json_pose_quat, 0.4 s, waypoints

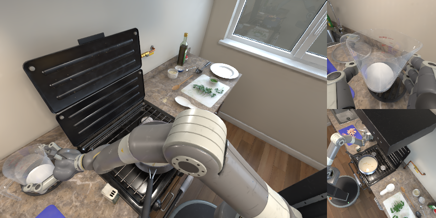R 807 -298 1042, 94 -10 -31, -10 -99 1, 105, tips 0 -67 176, 30 61 178, 0 61 178, -30 58 178. Camera 425 13 1668, -16 -68 -71, -99 14 9
{"arm": {"position": [0.807, -0.298, 1.042], "rotation": [0.033, 0.809, -0.038, 0.586], "gripper": 0.105, "thumb": [0.000, -0.067, 0.176], "index": [0.030, 0.061, 0.178], "middle": [0.000, 0.061, 0.178], "ring": [-0.030, 0.058, 0.178]}}

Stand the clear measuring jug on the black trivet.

{"arm": {"position": [0.810, -0.301, 1.040], "rotation": [0.034, 0.808, -0.041, 0.586], "gripper": 0.091, "thumb": [0.000, -0.036, 0.175], "index": [0.030, 0.043, 0.178], "middle": [0.000, 0.043, 0.178], "ring": [-0.030, 0.042, 0.177]}}
